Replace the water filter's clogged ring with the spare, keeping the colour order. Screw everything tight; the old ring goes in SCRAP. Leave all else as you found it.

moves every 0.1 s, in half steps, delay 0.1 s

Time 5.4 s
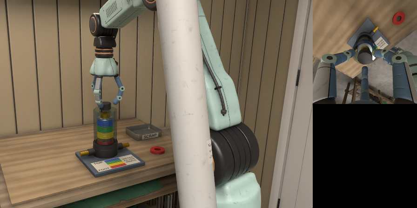C515 R457562491500600500572500431053t500465647i530517646m470517646e504477422

R500504500
hold
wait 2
Rt500505500i496497500m504498500
hold
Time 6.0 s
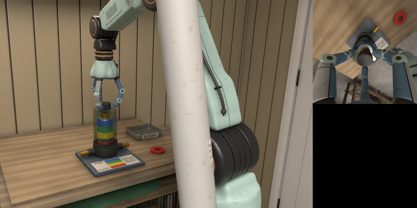C515 R457563491500600500572500431053t500465647i530517646m470517646e504477422

Rt500505500m504498500
Rt500505500i496498500m504497500
Rt500505500i496498500m504497500
Rt500505500i496498500m504498500
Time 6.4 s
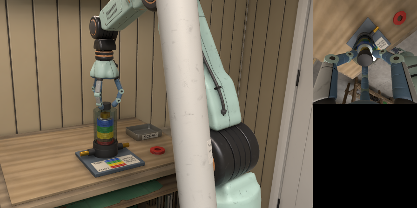C515 R457563491500600500572500431042t500471647i525514646m475515646e504477422

Rt500503500i496498500m504498500
Rt500501500i499499500m501500500
R500502500t500514494i484491492m516491492
Rt500526487i470482481m530483481
Rt500534480i461478470m538478470
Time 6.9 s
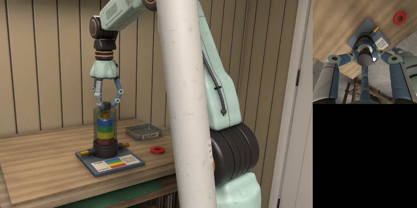C515 R457563491500600500572500431035t500475647i523513647m478513646e504477422

Rt500532481
R501498498499476502500
R501498498500432500500
R501498498500400500500i464477472
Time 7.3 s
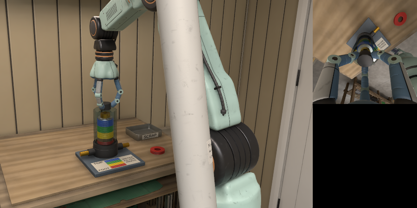C515 R457564491500600500577500436032t500477646i520513646m478511646e504477422

R499498497500388500500i468474473m541484471
R499498496500386500500i471472474m543486472
R501498496501386498500
R501498496501386498500
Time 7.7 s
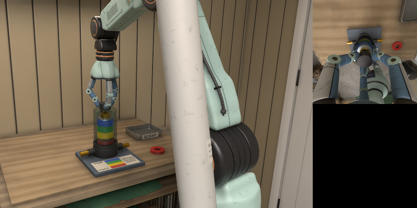C515 R457563491499600500600501508032t500477646i518514645m476510646e504477422

R501498498501386498500i466476472m540481471
R502498501500388500500
R502498501500390500500
R499498502501388498500
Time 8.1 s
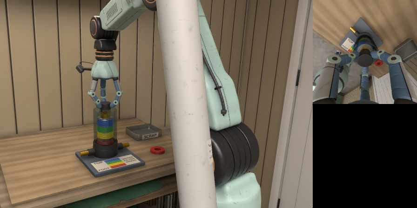C515 R457563490500600500560500580032t500477646i522512646m479513646e504477421

R499498502501386498500
R499498502500388500500i463478471m537479471
R499498502500388500500
R499498502501388498500
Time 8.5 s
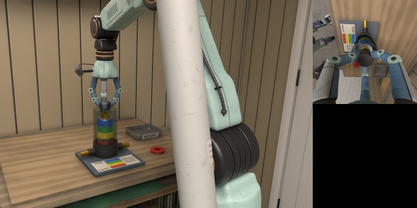C515 R457563490499600500481500598032t500477646i522512646m479512646e504477421

R499498502501390498500
R500498500501390498500
R500498500500388500500
R500498500500388500500
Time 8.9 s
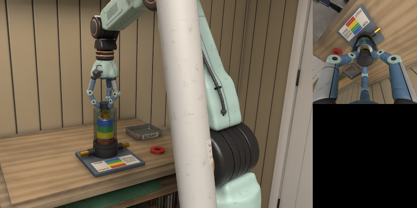C515 R457563491500600500414500551032t500477646i521512646m479512646e504477422

R500498500501388498500
R498498499503388499500
R498498499502390501500
R500498500500390500500
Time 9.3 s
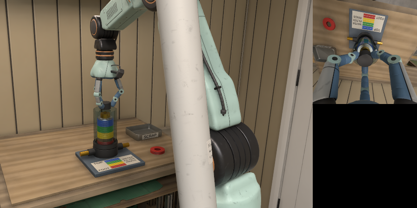C515 R457563491500600500405500470032t500477646i521512646m479512646e504477422

R500498500501388498500
R500498500500388500500
R500498500500390500500
R500498500502390501500
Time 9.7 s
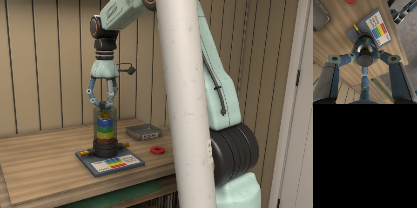C515 R457563491500600499458499409032t500477646i521512646m479512646e504477422

R501498498502390501500
R501498498500412500500
R500498500500458500500
hold
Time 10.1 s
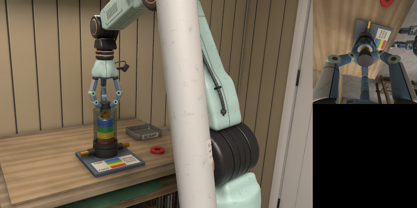C515 R457563491500600500533500406032t500477646i521512646m479512646e504477422

hold
R501500498t500524488i471482481m530483481
Rt500509496i489493495m511494495
R501498498500502500500t500499500i501500500m499500500
R501500498500504500500t500497500i502502500m498502500
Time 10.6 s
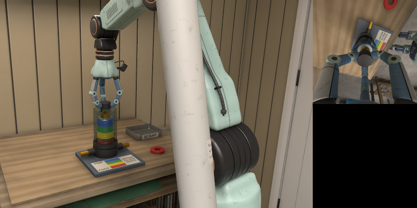C515 R457563491500600500537500407034t500475646i522512646m478512646e504477422

R503500499500516500500t500496500i503503500m497502500
R503500499500536500500i502502500
R500500500500566500500m498501500
R500500500499594502500
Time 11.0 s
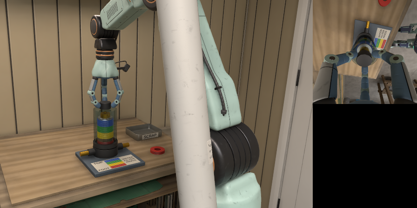C515 R457563490500600500517500402042t500471646i525514646m475514646e505477421

R500500500499606502500t500499500i501501500m499501500
R500500500500606500500m499501500
R500500500500608500500t500499500i501501500
R500500500500610500500
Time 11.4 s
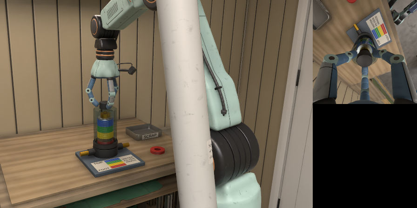C515 R457563490500600500443500418044t500470646i526515646m474515646e505477421

R500500500500608500500
R500500500500608500500
R500500500499608502500
R500500500499608502500
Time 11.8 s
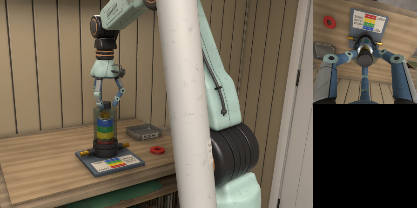C515 R457563490500600500401500485045t500470646i526515646m474515646e505477421

R500498500500610500500
R500500500500608500500
R500500500499606502500
R500500500499608502500
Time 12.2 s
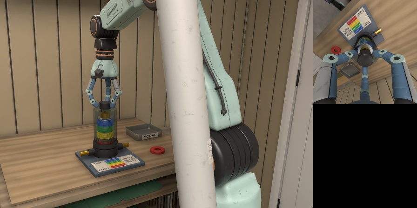C515 R457563490500600500422500562045t500470646i526515646m474515646e505477421

R500500500500608500500
R500500500500610500500
R500500500500608500500
R500500500499610502500
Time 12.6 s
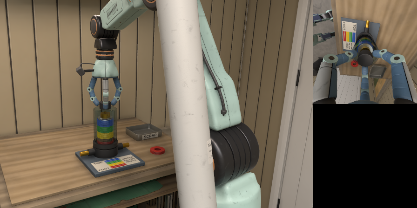C515 R457563490500600500491500600045t500470646i526515646m474515646e505477421

R500500500499610502500
R500500500500610500500
R500500500500608500500
R500500500500606500500
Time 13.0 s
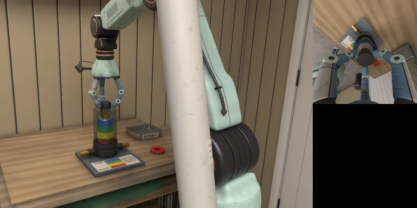C515 R457563490500600500567500574045t500470646i526515646m474515646e505477421

R500498500500608500500
R500500500502610501500
R500500500502610501500
R500500500499606502500
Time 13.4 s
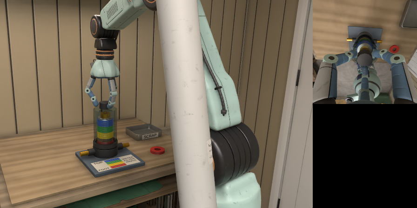C515 R457563490500600500600500501045t500470646i526515646m474515646e505477421

R500500500499606502500
R500500500500600500500
R500500500500564500500
hold
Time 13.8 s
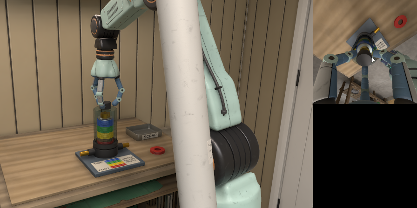C515 R457562490500600500575500433045t500470646i526515646m474515646e505477421

R500500500
hold
Rt500504500i496498500m503498500
hold
Rt500504500i496498500
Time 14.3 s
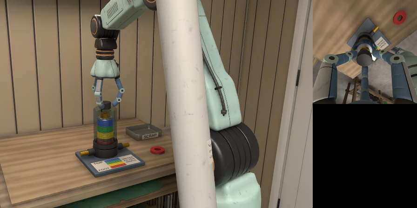C515 R457563490499600500572500430042t500471646i525515646m475515646e505477421

R497500501500498500500t500499500i496498500m503498500
R497500501500496500500i496498500m503498500
R500500500500488500500i501500500
R500500500500474500500t500505499i495496498m504497499
